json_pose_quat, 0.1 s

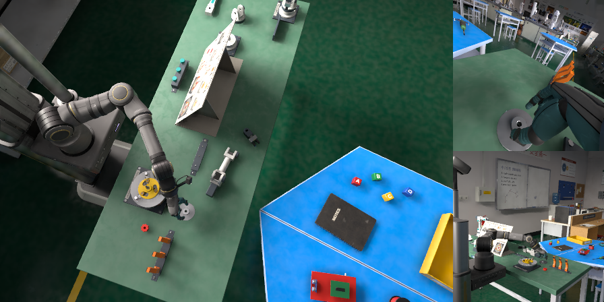R 580 -136 39, 38 4 -93, 10 -100 0, 26, tips 12 13 105, 12 66 106, 5 36 62. Base. Camera 786 -223 1212, -10 30 -95, 95 30 0
{"arm": {"position": [0.580, -0.136, 0.039], "rotation": [0.011, -0.980, -0.047, -0.192], "gripper": 0.026, "thumb": [0.012, 0.013, 0.105], "index": [0.012, 0.066, 0.106], "middle": [0.005, 0.036, 0.062]}, "base": [0.000, 0.000, 0.000]}

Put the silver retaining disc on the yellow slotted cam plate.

{"arm": {"position": [0.580, -0.135, 0.026], "rotation": [0.011, -0.980, -0.047, -0.193], "gripper": 0.021, "thumb": [0.012, 0.017, 0.105], "index": [0.012, 0.061, 0.106]}}
